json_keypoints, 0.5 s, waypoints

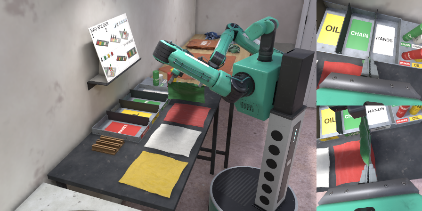R 405 105 171, 42 20 -89, 44 -90 0, 2. L 586 192 170, 45 22 -86, 44 -90 0, 3. Base. Camera -642 1429 922, 65 -59 -47, -69 -73 -3
{"right": {"points": [354.9, 80.1, 277.1, 400.0, 114.8, 170.8, 409.8, 94.6, 170.8]}, "left": {"points": [531.7, 164.8, 273.2, 591.3, 181.5, 169.8, 581.3, 201.8, 169.8]}, "base": [0.0, 0.0, 0.000]}

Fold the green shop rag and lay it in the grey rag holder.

{"right": {"points": [446.8, 79.9, 275.6, 490.6, 115.0, 168.8, 501.2, 93.1, 168.7]}, "left": {"points": [623.4, 166.0, 270.8, 682.5, 181.9, 166.9, 671.8, 203.6, 166.9]}, "base": [0.0, -0.4, -0.001]}
